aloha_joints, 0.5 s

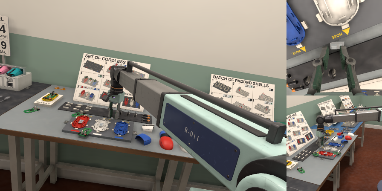R joints 64 86 171 168 0 -86 -133, 402 -714 822, 0 0 -100, 94 -35 0, 24. Torso joints 613. Camera 290 207 1275, -2 -94 -33, -99 -3 16
[1.113, 1.503, 0.171, 0.168, -0.001, -1.506, -2.322, 0.25, 0.613]

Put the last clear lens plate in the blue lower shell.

[1.113, 1.513, 0.170, 0.168, -0.001, -1.516, -2.322, 0.00, 0.613]
